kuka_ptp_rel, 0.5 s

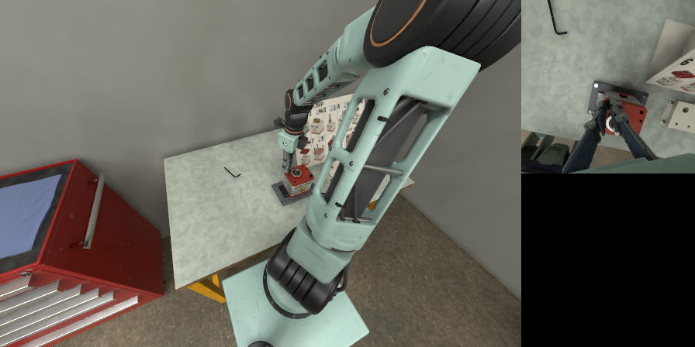R joints 63 21 42 119 -19 47 -39, 390 -185 136, 0 0 -100, 47 -88 0, 10. Torso joints 379. Base. Camera -9 105 661, 59 -25 -76, -39 -92 0

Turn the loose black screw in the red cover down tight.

PTP_REL {A1 2.49, A2 0.76, A3 3.03, A4 0.11, A5 -1.59, A6 0.41, A7 -9.73}
GRIP(25.4)
